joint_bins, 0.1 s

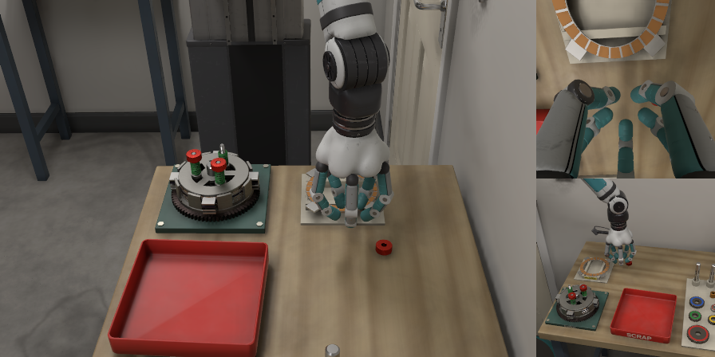R joints -23 51 93 0 36 -11, 588 220 921, 1 0 -100, 83 55 1, 32, tips 0 -24 147, 22 -8 147, 14 19 147, -14 20 146, -23 -8 147. Torso joints 816. Base. Camera 1372 174 1562, -80 -8 -59, -7 100 -5

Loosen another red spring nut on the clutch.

135 120 139 131 125 134 50 128 128 128 128 128 128 128 128 128 128 128 128 128 128 128 128 128 128 128
